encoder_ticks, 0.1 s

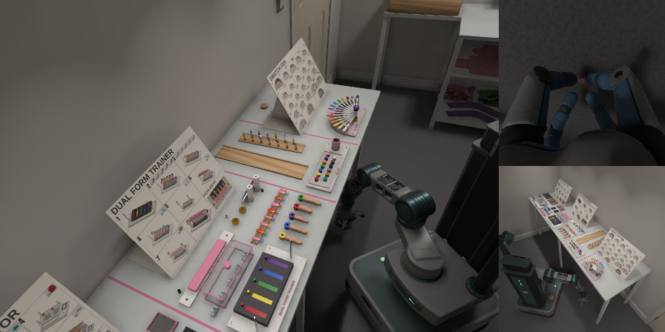R joints 110 -23 91 72 0 18 -81, 26 -537 50, 0 0 -100, 99 -10 0, 27, tips 0 -24 157, 23 0 157, 0 23 157, -23 0 157. Torso joints 102. Base. Camera 851 454 1721, -20 -71 -68, -93 36 -10
3299,1784,3081,2864,2045,2249,1130,27,0,-24,157,23,0,157,0,23,157,-23,0,157,102,0,0,2048

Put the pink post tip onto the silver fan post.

3290,1797,3119,2822,2045,2251,1126,28,0,-24,157,23,0,157,0,23,157,-24,0,157,102,0,0,2048
